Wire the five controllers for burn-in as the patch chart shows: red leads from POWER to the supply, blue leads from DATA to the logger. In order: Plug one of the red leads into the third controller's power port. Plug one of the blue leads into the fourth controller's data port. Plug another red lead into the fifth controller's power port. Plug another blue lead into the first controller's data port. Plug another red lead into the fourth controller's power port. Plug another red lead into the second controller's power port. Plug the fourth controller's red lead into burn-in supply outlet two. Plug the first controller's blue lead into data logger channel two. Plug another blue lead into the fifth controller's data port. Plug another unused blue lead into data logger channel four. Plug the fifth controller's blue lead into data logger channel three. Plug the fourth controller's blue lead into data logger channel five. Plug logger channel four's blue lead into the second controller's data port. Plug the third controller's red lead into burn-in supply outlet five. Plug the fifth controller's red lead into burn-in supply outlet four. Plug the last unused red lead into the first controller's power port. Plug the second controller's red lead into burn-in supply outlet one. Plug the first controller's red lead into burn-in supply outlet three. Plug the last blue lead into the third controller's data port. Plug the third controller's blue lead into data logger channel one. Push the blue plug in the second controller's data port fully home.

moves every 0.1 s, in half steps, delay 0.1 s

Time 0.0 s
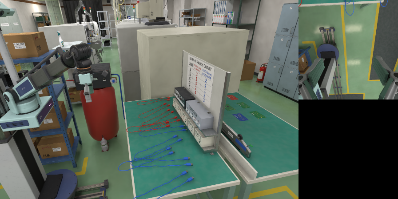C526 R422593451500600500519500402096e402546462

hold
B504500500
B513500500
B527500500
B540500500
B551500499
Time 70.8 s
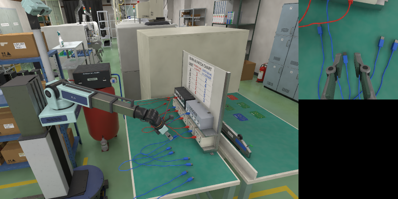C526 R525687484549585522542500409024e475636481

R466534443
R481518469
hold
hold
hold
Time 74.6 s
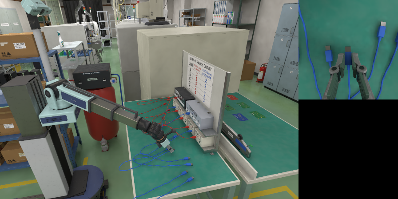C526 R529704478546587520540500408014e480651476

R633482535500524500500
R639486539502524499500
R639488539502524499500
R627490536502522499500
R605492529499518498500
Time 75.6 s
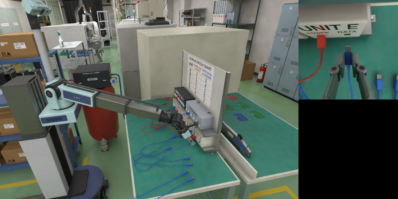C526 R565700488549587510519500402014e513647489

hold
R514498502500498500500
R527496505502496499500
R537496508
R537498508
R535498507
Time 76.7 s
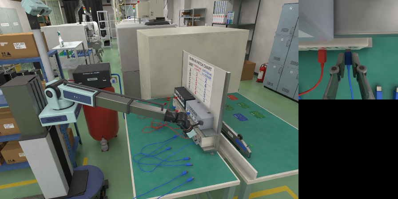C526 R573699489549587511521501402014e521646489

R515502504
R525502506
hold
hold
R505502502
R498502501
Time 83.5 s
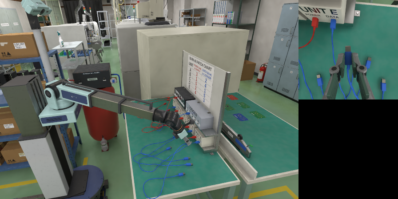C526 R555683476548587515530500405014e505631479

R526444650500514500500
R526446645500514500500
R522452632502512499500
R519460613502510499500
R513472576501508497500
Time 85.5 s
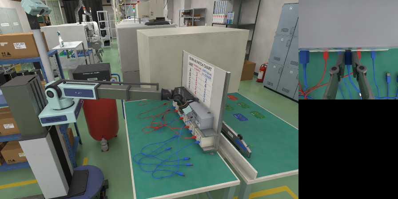C526 R569669513548587510521500402014e518619511

R507502501
R500502500
R498502501
R498502501
hold
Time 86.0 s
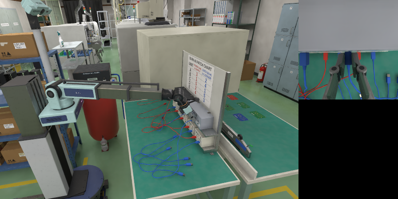C526 R570669513549587510520500402014e517619511

hold
R498502501500498500510
hold
hold
R500500500
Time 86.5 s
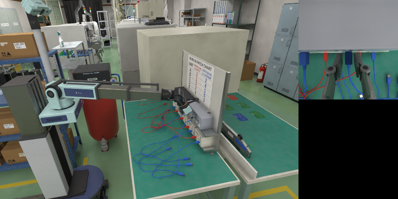C526 R569669513549587510521500402024e517620511

R489486496
R471462492
R441450480500496500500
R409458464500488500500
R389490450500482500500
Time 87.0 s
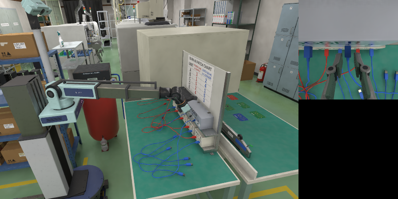C526 R565664511549587511522500402024e514616510

R382528440500480500500
R383558439500478500500
R387578437500478500500
R390586438501478502500
R391588437501478502500
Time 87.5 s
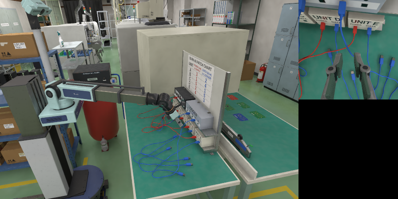C526 R541673499547586518537500407024e490623495

R391590437501478502500
R391590437500478500500
R400584440500480500500
R410574448498482501500
R432556460
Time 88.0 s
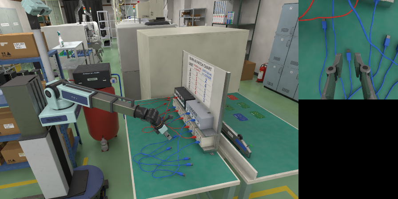C526 R522688488544586524548500412024e476635485

R459534475498492501500
hold
R494506496
hold
hold
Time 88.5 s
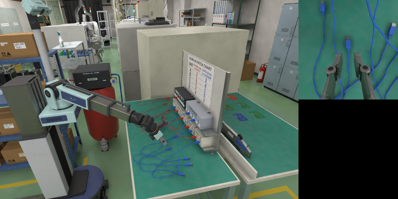C526 R516694484543587526552499415024e469640479

hold
R512522507500502500500
R522546514
R535570521503504501500
R540580523
R537576522
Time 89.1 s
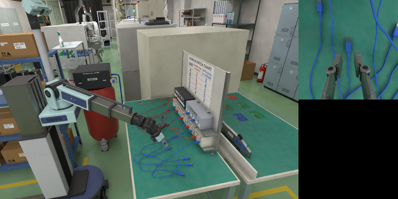C526 R519701486543587525551500414024e471645481

R532564520500502500500
R522544514
R513526509
hold
R503506501
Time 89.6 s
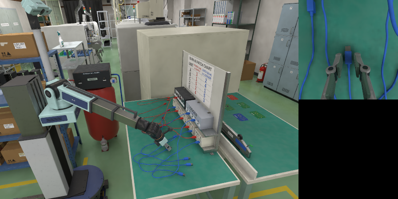C526 R524711489543587525550500414024e477655483

hold
R500502500500500500476
hold
hold
hold
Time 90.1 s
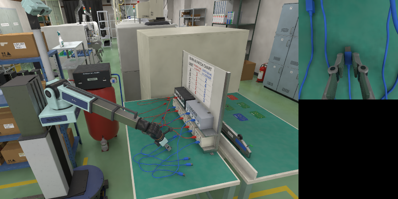C526 R524711489543587525550500414014e477656483

hold
hold
R488470495
R477438489500502500500
R467402492500506500500
R470382501500512500500
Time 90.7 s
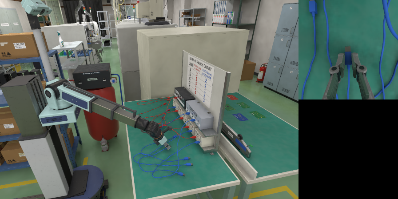C526 R522704488543587525549500413014e474650483

R499382530500516500500
R535390554500520500500
R565398573500520500500
R578402582500520500500
R583402584502520499500
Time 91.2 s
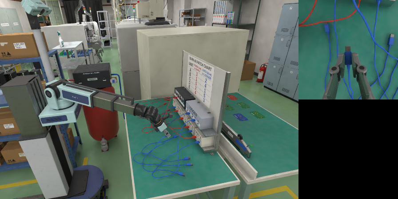C526 R526685495545587520540500408014e475634490

R584404586501520497500
R589408586501520497500
R591416587499520498500
R600438587500520500500
R605468582500518500500
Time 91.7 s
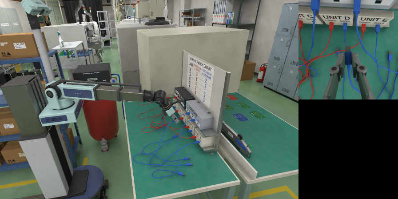C526 R542667512548587514527500404014e489619507

R597506566502514499500
R580536545502510499500
R551538526
R528526513499504498500
hold
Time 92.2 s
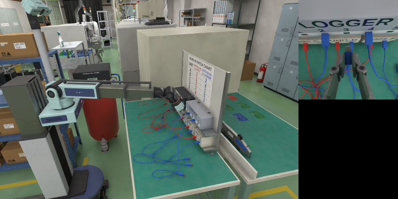C526 R558669522549587510519501402014e505619519

hold
R500502500500500500500
hold
R502500499
R514496502500498500500
R529494504
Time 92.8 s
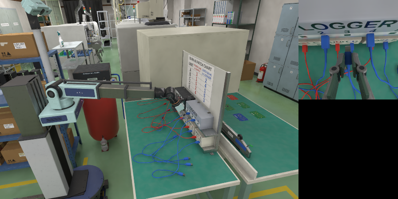C526 R559670523549586510519500402014e506620521

R537494507500496500500
R538496506
R538498506
R537500507
R533500508
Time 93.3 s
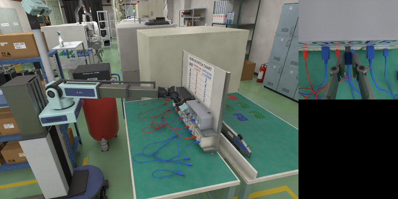C526 R565669524549587511521500402014e512619521

R532502507
R525502506
hold
R507502501
R497502499501500497500
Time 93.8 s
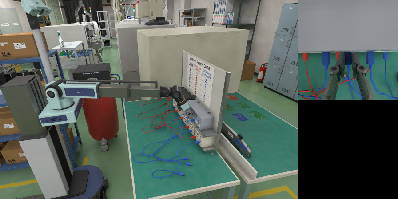C526 R567669524548587510520500402014e516619521

hold
hold
R497502499500500500510
hold
hold
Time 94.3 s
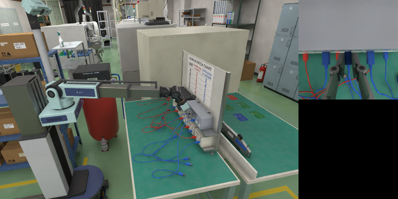C526 R567669524549586510520500402017e515619521

hold
R496496500
R480474496
R458454492500496500500
R422454482500488500500
R391474477500478500500
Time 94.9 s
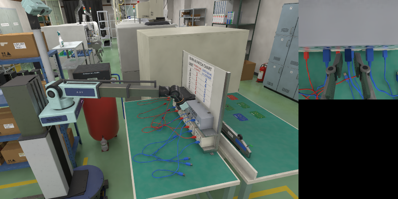C526 R565667524549587511521500402024e512617521

R376514474500470500500
R373546473500466500500
R380574474500466500500
R388592475500466500500
R405606478500466500500
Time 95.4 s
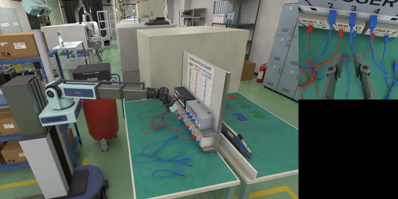C526 R543669519546587519538500407024e492619513

R427616482500466500500
R463612489500470500500
R496598495501478502500
R510568502501486502500
hold
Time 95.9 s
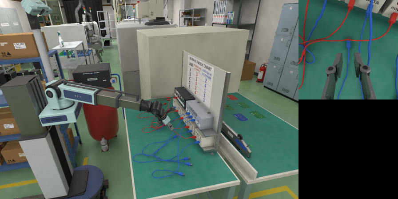C526 R531689516542586528556500417024e483637505

hold
hold
R500502500
hold
R503504501
R511522508500504500500
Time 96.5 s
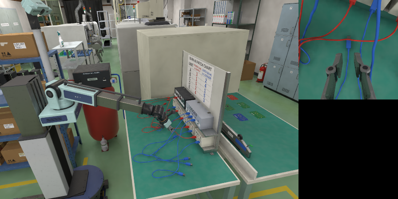C526 R532694516540587530559501419024e485641505

R523546515497506499500
R533568522497508499500
R537578526497510499500
R536574525
R530564521
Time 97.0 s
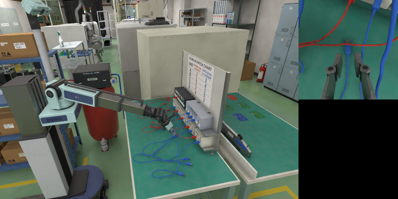C526 R536702519541587527556500417024e488648508

R522546514
R513528509
hold
hold
R500502500
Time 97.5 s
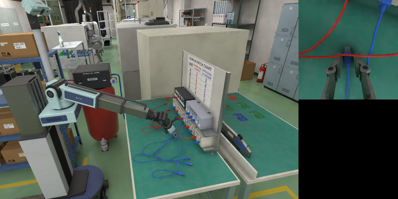C526 R540711522542587526554499416024e492656511

R500502500500500500476
hold
hold
hold
hold
hold
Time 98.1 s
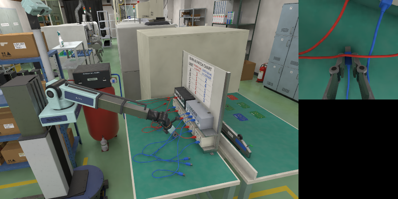C526 R540711522542587526554499416014e493656511

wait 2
R479490488
R460476477500502500500
R443440470500504500500
R438406473500508500500
R438380477500514500500
R445368478500518500500
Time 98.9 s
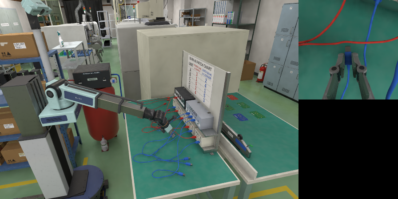C526 R532702518543587525552499414014e483646508

R476366469500524500500
R514370460500524500500
R556382450500526500500
R584394444500524500500
R603404441502524499500
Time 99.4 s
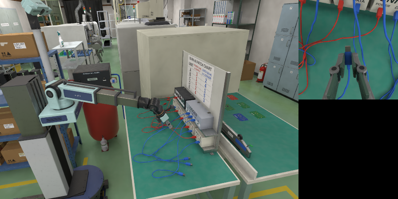C526 R530680512546587519540499408014e480628507

R613414440500524500500
R624438444500524500500
R626468452500524500500
R611508468499518498500
R586538485499514498500
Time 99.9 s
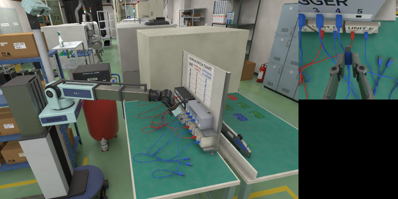C526 R552665501548587512525500403014e500615500

R553540494
R527528500
hold
hold
hold
